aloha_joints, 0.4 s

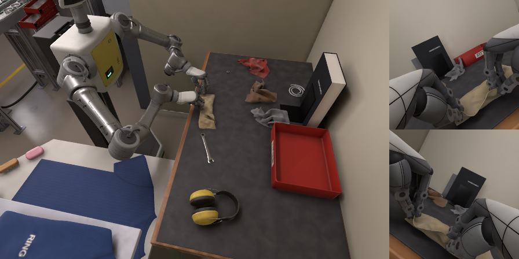R joints 59 48 -86 126 -8 -72 105, 608 -38 953, 45 24 -86, 86 13 49, 0, tips 17 44 134, 25 57 136, 7 55 135, -11 56 132. L joints 39 42 -58 128 1 -72 77, 610 67 960, 37 -24 -89, -90 13 -41, 0, tips 17 -45 135, 26 -54 136, 6 -50 135, -11 -51 131. Torso joints 717. Base. Camera 775 -879 1820, -14 61 -78, 98 22 -1
[0.683, 0.740, -1.011, 2.230, 0.015, -1.260, 1.351, 0.00, 0.017, -0.045, 0.135, 0.026, -0.054, 0.136, 0.006, -0.050, 0.135, -0.011, -0.051, 0.131, 1.034, 0.841, -1.499, 2.192, -0.146, -1.257, 1.825, 0.00, 0.017, 0.044, 0.134, 0.025, 0.057, 0.136, 0.007, 0.055, 0.135, -0.011, 0.056, 0.132, 0.717, 0.000, 0.000, 0.000]

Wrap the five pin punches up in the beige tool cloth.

[0.683, 0.740, -1.011, 2.229, 0.015, -1.259, 1.351, 0.00, 0.019, -0.062, 0.129, 0.023, -0.043, 0.132, 0.006, -0.047, 0.133, -0.011, -0.052, 0.131, 1.021, 0.839, -1.503, 2.200, -0.161, -1.267, 1.825, 0.23, 0.015, 0.031, 0.134, 0.025, 0.070, 0.135, 0.007, 0.071, 0.135, -0.011, 0.070, 0.132, 0.717, 0.000, 0.000, 0.000]
